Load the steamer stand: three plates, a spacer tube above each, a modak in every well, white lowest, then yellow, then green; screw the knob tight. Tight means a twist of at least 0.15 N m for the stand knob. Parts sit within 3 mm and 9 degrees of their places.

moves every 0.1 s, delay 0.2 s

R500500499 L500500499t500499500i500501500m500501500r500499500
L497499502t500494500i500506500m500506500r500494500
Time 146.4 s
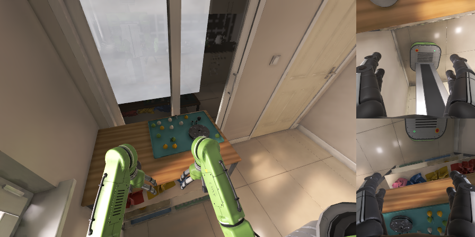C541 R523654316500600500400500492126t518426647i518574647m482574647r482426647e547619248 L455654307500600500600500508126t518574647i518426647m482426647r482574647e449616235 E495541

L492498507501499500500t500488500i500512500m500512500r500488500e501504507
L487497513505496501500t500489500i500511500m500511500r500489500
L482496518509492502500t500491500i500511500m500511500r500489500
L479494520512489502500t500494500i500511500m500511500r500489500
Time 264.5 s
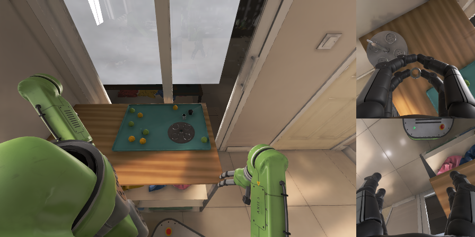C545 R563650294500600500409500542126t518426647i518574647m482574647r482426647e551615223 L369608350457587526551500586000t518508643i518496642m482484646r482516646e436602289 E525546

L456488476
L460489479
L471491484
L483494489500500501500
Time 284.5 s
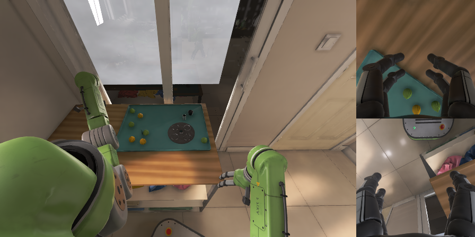C545 R563651294500600500409500542126t518426647i518574647m482574647r482426647e551616223 L391639379488599490436500577043t518529647i518471647m482471647r482530647e432597319 E525546

L540508531504483497500
L539507530504482498500
L537508528503481499500
L536507527502481499500
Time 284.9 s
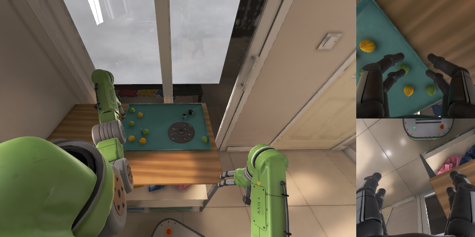C546 R563649294500600500409500542126t518426647i518574647m482574647r482426647e551615223 L409642393496600494419500559043t518529647i518471647m482471647r482530647e437598326 E525546

L534506525502482500500
L531505523502484500500
L523504518501489500500
L515502512501493500500
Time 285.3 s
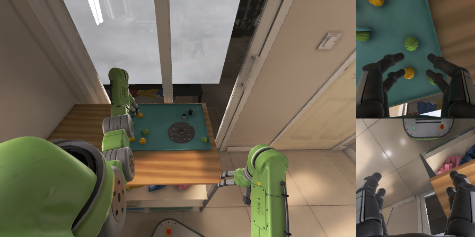C546 R563649294500600500409500542126t518426647i518574647m482574647r482426647e550615223 L424646405498600496406500535043t518529647i518471647m482471647r482530647e443597334 E525546

L508501505
hold
hold
hold
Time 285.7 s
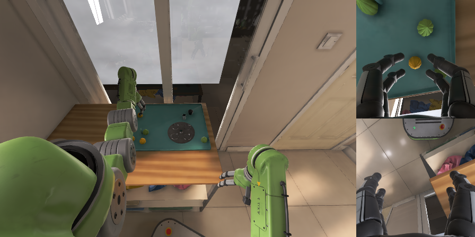C546 R563649294500600500409500542126t518426647i518574647m482574647r482426647e550615222 L432647411499600496403500524043t518529647i518471647m482471647r482530647e446594338 E525546

hold
L500505498
L500511498
L500517498
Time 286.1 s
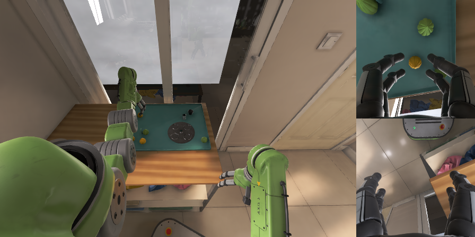C546 R563649294500600500409500542126t518426647i518574647m482574647r482426647e550615223 L432647411499600496403500524043t518529647i518471647m482471647r482530647e446594338 E525546

L501519498
L501517498
L501513499
L500507499
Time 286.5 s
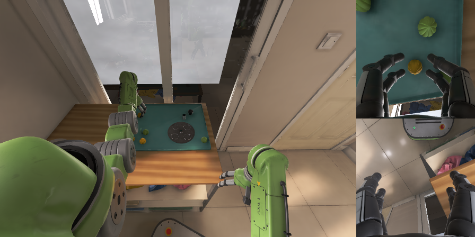C546 R563649294500600500409500542126t518426647i518574647m482574647r482426647e550615223 L432654411499600496403500524043t518529647i518471647m482471647r482530647e446597337 E525546

L500502498
hold
hold
Lt500497500i500503500m500503500r500497500
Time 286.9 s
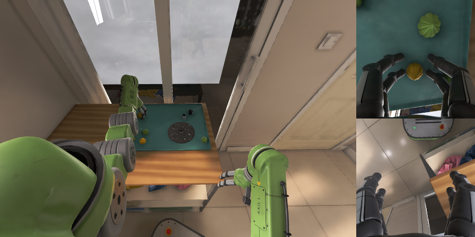C546 R563649294500600500409500542126t518426647i518574647m482574647r482426647e550615223 L432658411499600496403500524043t518529647i518471647m482471647r482530647e446598337 E525546

L501499498t500492500i500508500m500508500r500491500
Lt500498500i500503500m500503500r500497500
Lt500494499i500509498m500509498r500491498
Lt500496500i500504500m500501500r500499500
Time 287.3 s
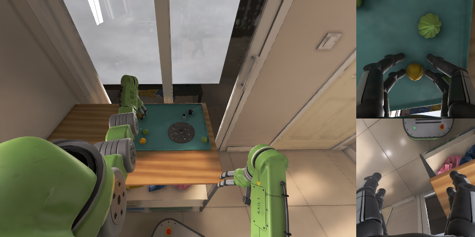C546 R563649294500600500409500542126t518426647i518574647m482574647r482426647e550615223 L432659411499600496403500524036t518526647i518473647m482474647r482526647e446598337 E525546

Li500504500m500499500
Lt500499500i500501500m500504499r500496499
Lt500496498i500507498m500511497r500489497
Lt500492497i500513496m500517495r500483495
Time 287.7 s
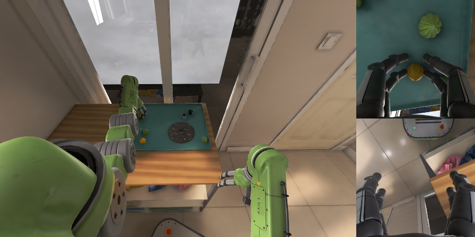C546 R563649294500600500409500542126t518426647i518574647m482574647r482426647e550615223 L432659411499600496403500524025t518521646i518480646m482475647r482525647e446598337 E525546

Lt500492497i500512495m500517494r500483494
hold
Li500503499m500516495
L501497498
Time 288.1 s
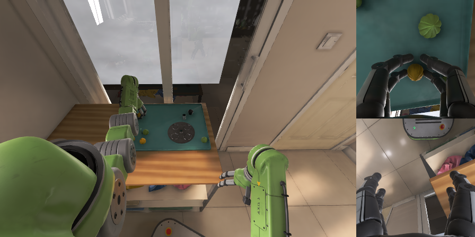C546 R563649294500600500409500542126t518426647i518574647m482574647r482426647e550615223 L432659411499600496403500524007t518513644i518490643m482477646r482523646e446598337 E525546

L501491498i500500501
L499483498
L494471495
L486463491501500500500t500501500
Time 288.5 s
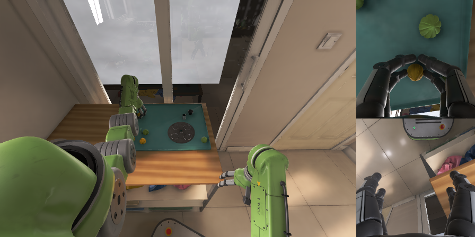C546 R563649294500600500409500542126t518426647i518574647m482574647r482426647e550615223 L432657411499600496403500524002t518512643i518493642m482477646r482523646e446598337 E525546

L473464484505500499500
L463472477508501498500
L455481472512501497500
L453487472514500496500
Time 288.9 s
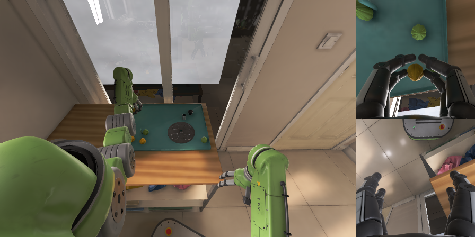C546 R563649294500600500409500542126t518426647i518574647m482574647r482426647e550615222 L425644408499600500403499524003t518512643i518493642m482477646r482522646e443598334 E525546

L452490472513500496500
L452490473510501497500
L452490473
L453489474
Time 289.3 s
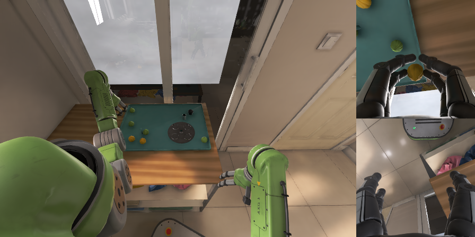C546 R563649294500600500409500542126t518426647i518574647m482574647r482426647e551615223 L406637397504598520403499524004t518513643i518493642m482477646r482522646e433608321 E525546

L454488475498500501500
L453487475497500501500
L453487474497500501500
L454487474497500501500
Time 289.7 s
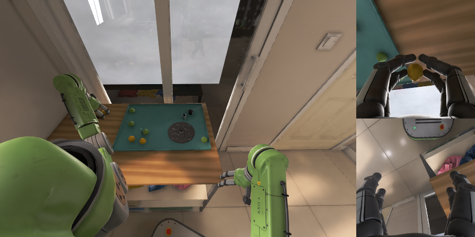C546 R563649294500600500409500542126t518426647i518574647m482574647r482426647e551615223 L385633387506597523403500525004t518513643i518493642m482477646r482522646e422605315 E525546

L454487475496500501500
L453487475496500502500
L453487474497500502500
L454487474497500502500
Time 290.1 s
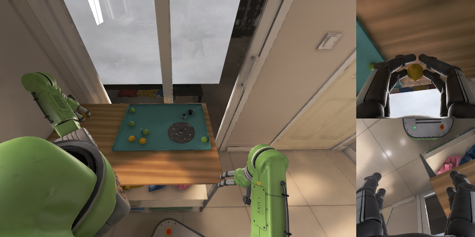C546 R563649294500600500409500542126t518426647i518574647m482574647r482426647e551615223 L365628376505598518403501526004t518513643i518493642m482477646r482522646e411596313 E525546

L454486475497501501500
L454486475497501501500
L454486472497500502500
L458487469497500503500
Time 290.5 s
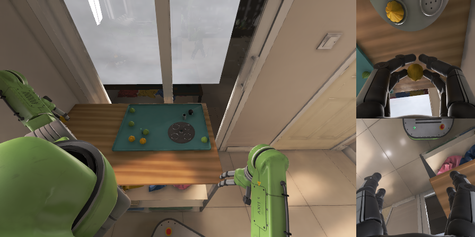C546 R563649294500600500409500542126t518426647i518574647m482574647r482426647e551615223 L345623365504599513404501526004t518513643i518493642m482477646r482522646e400583311 E525546

L468487462496500503500
L479487455494500503500
L494490451493500503500
L507493450494500502500
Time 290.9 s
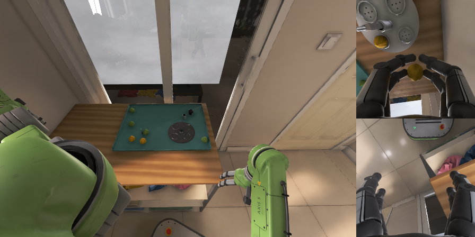C546 R563649294500600500409500542126t518426647i518574647m482574647r482426647e551615223 L327618352503600508404501527004t518513643i518493642m482477646r482522646e390568306 E525546

L516502451495500501500
L519511453496500501500
L516525463497501500500
L510535475
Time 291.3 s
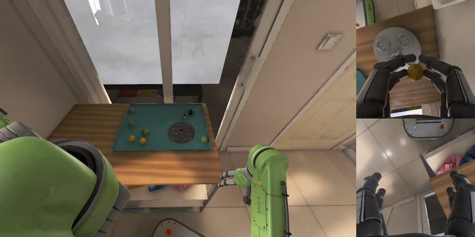C545 R563649294500600500409500542126t518426647i518574647m482574647r482426647e551615223 L327616331499600500404499527004t518513643i518493642m482477646r482522646e394574297 E525546

L505533487
L503523495
L502511500
hold
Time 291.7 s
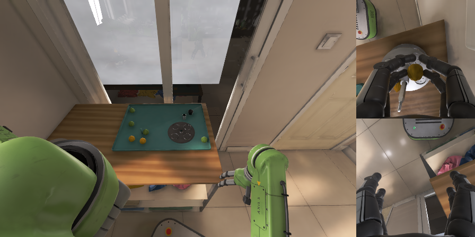C545 R563649294500600500409500542126t518426647i518574647m482574647r482426647e551615223 L331628319498600497404499528004t518513643i518493642m482477646r482522646e400587290 E525546

hold
hold
hold
L501504499
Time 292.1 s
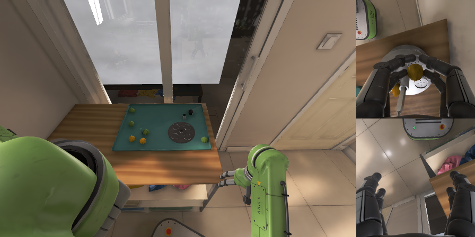C545 R563649294500600500409500542126t518426647i518574647m482574647r482426647e551615223 L332631319499600497404500528004t518513643i518493642m482477646r482522646e400589290 E525546

L501509499499499500500
L501513498
L500513499
L501513499
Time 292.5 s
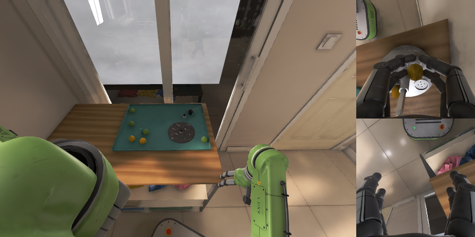C545 R563649294500600500409500542126t518426647i518574647m482574647r482426647e551615223 L332633319499600496404500527004t518513643i518493642m482477646r482522646e400590290 E525546

L501510499
hold
L501501499
hold
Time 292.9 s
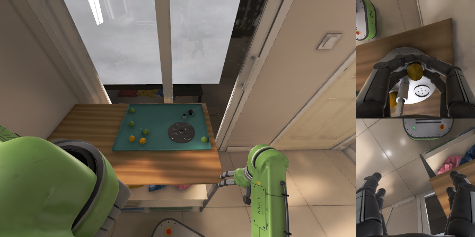C545 R563649294500600500409500542126t518426647i518574647m482574647r482426647e551615223 L332639319499600496404500527004t518513643i518493642m482477646r482522646e401594290 E525546

hold
hold
Lt500512504i500493503m500496500r500504500
hold
Lt500511502i500493502m500497499r500503499
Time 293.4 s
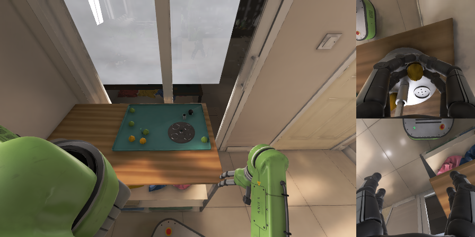C545 R563649294500600500409500542126t518426647i518574647m482574647r482426647e551615223 L332640319499600496404500527004t518513643i518493642m482477646r482523646e401595290 E525546

Lt500508501i500494502m500496500r500504500
Lt500505500i500494501m500496500r500504500
Li500494501m500497501r500503501
Li500495501
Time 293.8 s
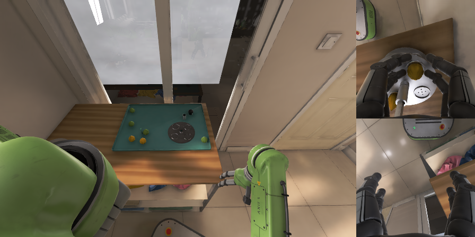C545 R563649294500600500409500542126t518426647i518574647m482574647r482426647e551615223 L332639319499600496404500527028t518528647i518484645m482472646r482527646e401595290 E525546

Li500495501
Li500495500
Li500495500
Li500495500
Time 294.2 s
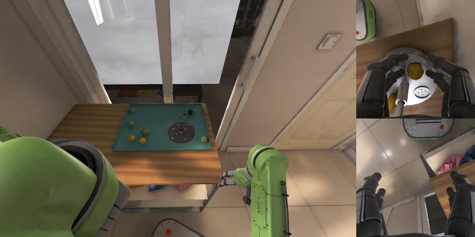C545 R563649294500600500409500542126t518426647i518574647m482574647r482426647e551615223 L332639319499600496404500527035t518529647i518478647m482470647r482530647e401595290 E525546

Li500495500
L501498499
L501492499500501500500
L503485497499503500500
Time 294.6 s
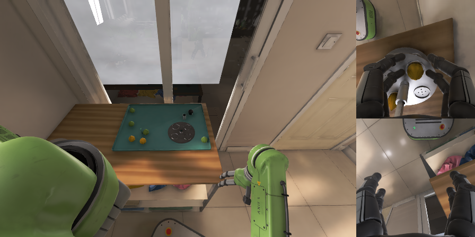C545 R563649294500600500409500542126t518426647i518574647m482574647r482426647e551615223 L332639319499600496404500527041t518529647i518472646m482470647r482530647e401595290 E525546

L512478491498508501500
L524477485497513501500
L534486482496516501500
L540497483495517502500
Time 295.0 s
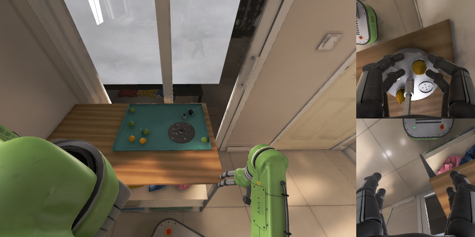C545 R563649294500600500409500542126t518426647i518574647m482574647r482426647e551615223 L335633317497600494406499535043t518529647i518471646m482470647r482530647e403592289 E525546

L544504494495518502500
L544506506495519501500
L541508517495519501500
L537508526495519502500
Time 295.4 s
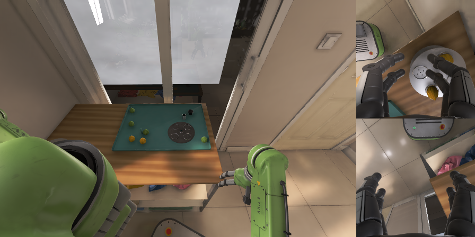C545 R563649294500600500409500542126t518426647i518574647m482574647r482426647e551615224 L352631313491599490418498558043t518529647i518471646m482470647r482530647e419594284 E525546

L534507533496519503500
L531507537496518503500
L531507540497518503500
L532507541498519504500
